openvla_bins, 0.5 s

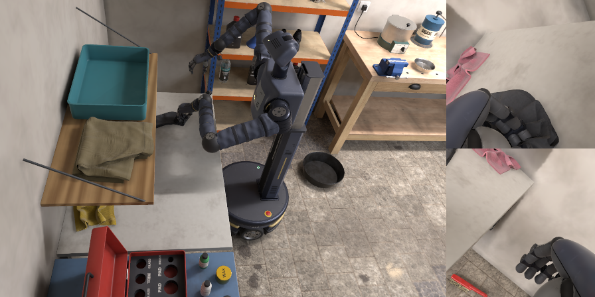R -156 -474 2197, -22 67 71, -96 0 -30, 55, tips 15 12 124, 21 82 125, 4 82 125, -13 82 122, -27 84 109. L -218 -174 2006, -19 64 74, 90 41 -12, 0, tips 15 -41 123, 20 -56 125, 4 -54 124, -13 -51 122, -28 -52 109. Base. Camera 2204, 13 -67 -73

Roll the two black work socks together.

128 128 128 128 128 128 146 128 128 128 128 128 128 128 128 128 128 128 128 128 128 128 121 114 119 110 157 97 0 128 128 128 128 128 128 128 128 128 128 128 128 128 128 128 128 128 128
